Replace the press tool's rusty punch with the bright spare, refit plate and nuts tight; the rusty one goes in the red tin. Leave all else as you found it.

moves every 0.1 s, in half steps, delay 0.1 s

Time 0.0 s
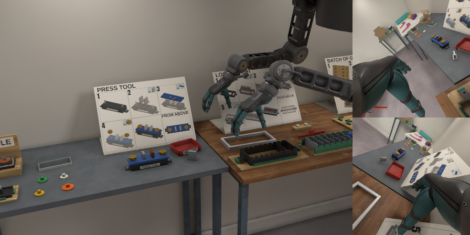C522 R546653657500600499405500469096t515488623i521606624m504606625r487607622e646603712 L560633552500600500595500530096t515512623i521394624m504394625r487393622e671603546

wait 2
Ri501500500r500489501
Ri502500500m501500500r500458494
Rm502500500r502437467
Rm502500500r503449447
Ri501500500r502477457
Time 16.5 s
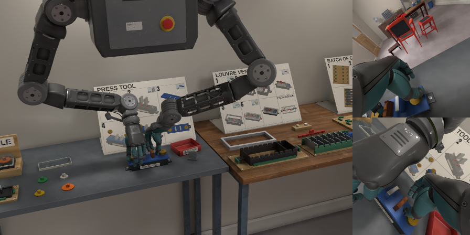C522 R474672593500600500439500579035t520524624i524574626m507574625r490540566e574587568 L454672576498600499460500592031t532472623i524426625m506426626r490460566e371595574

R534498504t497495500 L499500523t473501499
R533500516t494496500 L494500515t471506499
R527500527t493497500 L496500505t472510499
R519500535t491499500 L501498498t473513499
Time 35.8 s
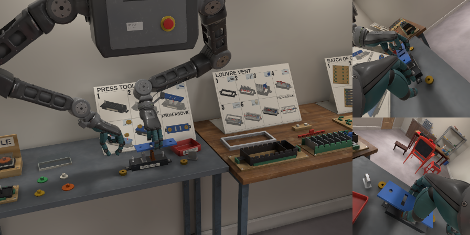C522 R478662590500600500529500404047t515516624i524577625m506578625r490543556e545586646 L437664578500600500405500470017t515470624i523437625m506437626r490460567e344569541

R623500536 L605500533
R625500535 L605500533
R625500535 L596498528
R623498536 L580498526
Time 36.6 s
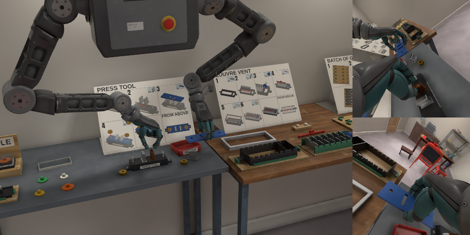C522 R529662605500600500529501404047t515516624i524577625m506578625r490543556e587559639 L471664589500600500405500470017t515470624i523437625m506437626r490460567e368594547

R582500524
R554498514
R523498507
R508500502
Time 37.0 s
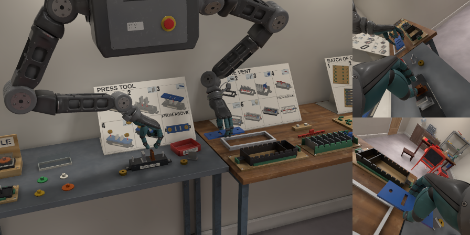C522 R548662611500600500529500404047t515516624i524577625m506578625r490543556e597548633 L471664589500600500405500470017t515470624i523437625m506437626r490460567e368594547

hold
hold
L501504498
L501508498
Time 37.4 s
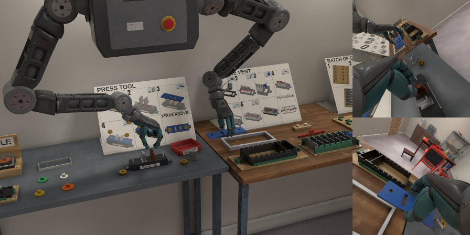C522 R548662611501600500529500404047t515516624i524577625m506578625r490543556e597549633 L471664589500600500405500470017t515470624i523437625m506437626r490460567e368594547

L501518498
L501526498
L501526498
L500520500
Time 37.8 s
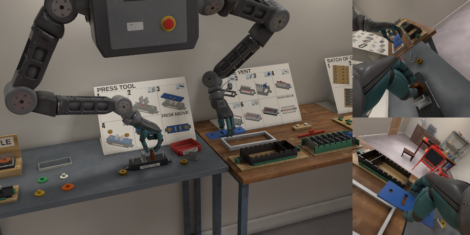C522 R548662611501600500529500404047t515516624i524577625m506578625r490543556e597549633 L471668588500600500405500470017t515470624i523437625m506437626r490460567e369594547

hold
hold
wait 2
Lt500496500i500504500m500506499
hold
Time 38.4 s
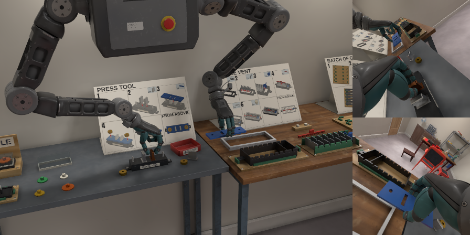C522 R548662611501600500529500404047t515516624i524577625m506578625r490543556e597549633 L471670589500600500405500470017t515469624i523437625m506437626r490460567e369595548

Li500504500m500506499
Lt500497500i500504500m500505500
Lt500497500i500504500m500499500
Lt500501500i500505500
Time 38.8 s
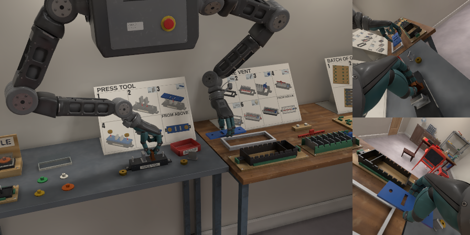C522 R548662611501600500529500404047t515516624i524577625m506578625r490543556e597549633 L471670589500600500405500470008t515466624i523442625m506443626r490460567e369595548

Lt500499500i500501500m500502500
Lt501491497i499504498m500506498r500500498
Lt502482494i498507497m499510496r500500497
Lt502479492i498510496m499511495
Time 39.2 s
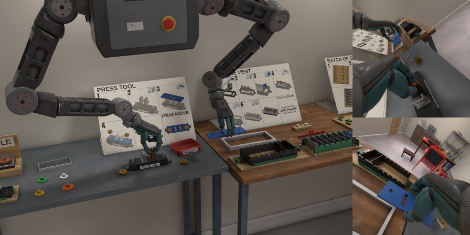C522 R548662611501600500529500404047t515516624i524577625m506578625r490543556e597549633 L471670589500600500405500470006t515465624i523444625m506444625r490460566e369595548

L500496500r500500497
L500488500r500500497
L503476503
L508462507r500500497
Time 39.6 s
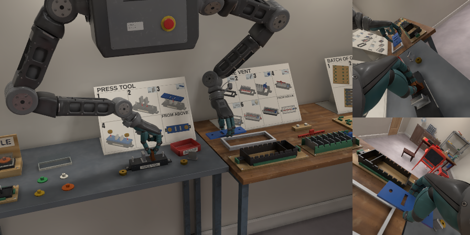C522 R548662611501600500529500404047t515516624i524577625m506578625r490543556e597549633 L471669589500600500405500470005t515464624i523444625m506444625r490460562e369595547

L527456523
L555462546r500499497
L580474568
L593488580
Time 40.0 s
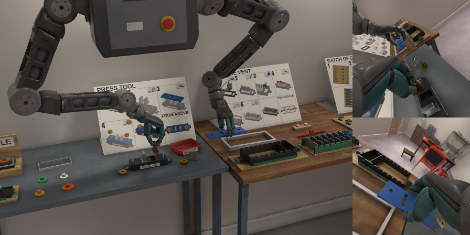C522 R547662611501600500529500404047t515516624i524577625m506578625r490543556e597549633 L477661593500600500405500470005t515464624i523444625m506444625r490460559e373597550

L597496581r500499498
L595498580
L581504570
L560514551r500499499
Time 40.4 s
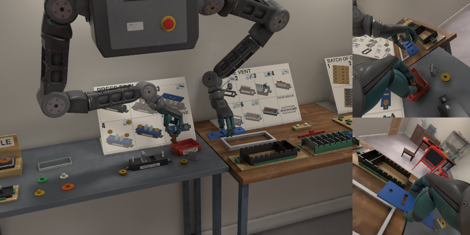C522 R548662611501600500529500404047t515516624i524577625m506578625r490543556e597549633 L499660612500600500405500470005t515464624i523444625m506444625r490458556e397605568

R498498499499500502500 L534522527
L514522510
L501516502
L498508499
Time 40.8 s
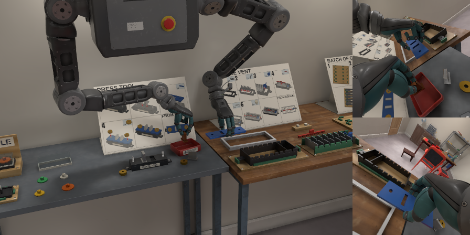C522 R548662611500600500529500404047t515516624i524577625m506578625r490543556e597548633 L505664617500600500405500470005t515464624i523444625m506444625r490457556e402605571

Rt503522496m500490497r500501500
hold
hold
L504504501
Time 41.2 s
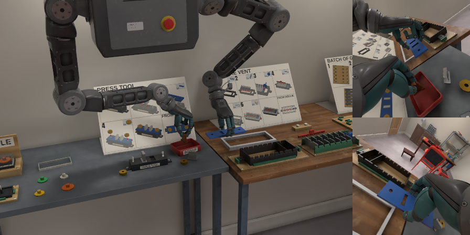C522 R548662611500600500529500404047t516516624i524577625m506577625r490543556e597548633 L505665617500600500405500470005t515464624i523444625m506444625r490457556e402605571

L506510502
L506518502
L504526501
R500500500 L502532501
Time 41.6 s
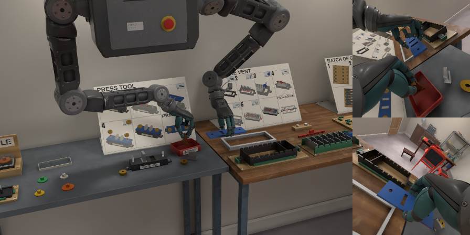C522 R548662611500600500529500404047t516516624i524577625m506577625r490544556e597548633 L506668617500600500405500470005t515464624i523444625m506444625r490457556e403605571

Rt500522496 L501532498
L500522500
L500514500
hold
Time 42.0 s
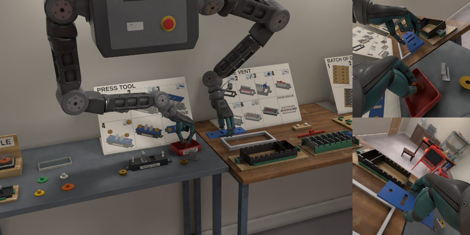C522 R548662611500600500529500404047t515516624i524577625m506578625r490544556e597548633 L506673617500600500405500470005t515464624i523444625m506444625r490457556e404605571

hold
hold
Lt500486495i499507497m500508496
Lt500495499i500503499m500503499
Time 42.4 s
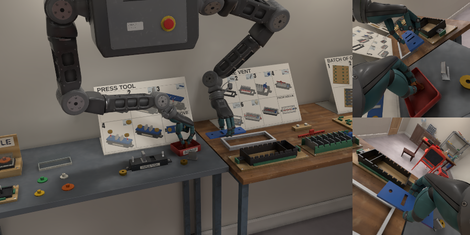C522 R548662611500600500529500404047t515516624i524577625m506578625r490544556e597548633 L506674617500600500405500470005t515464624i523444625m506444625r490457556e404605571

Lt500501500i500499500m500499500
Lt500503500i500497500m499497500
L500490500t500505500i500495500m500495500
L500480500t500509500i500491500m500489500r500502504
L501470498500496500500t500506500m500492500r500503506
